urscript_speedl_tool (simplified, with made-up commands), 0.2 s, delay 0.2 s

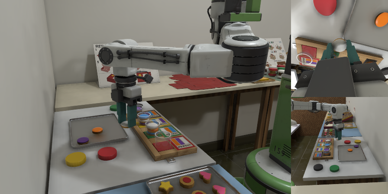R -64 296 688, 0 100 0, -72 0 69, 37. Base. Camera 372, 0 30 96, 100 1 0

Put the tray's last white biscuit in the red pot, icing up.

speedl(in_tool([-0.044, -0.198, -0.026, -0.01, 0.01, -0.16]), a=5)
rq_move(160)
set_base([0.000, 0.000, 0.00])
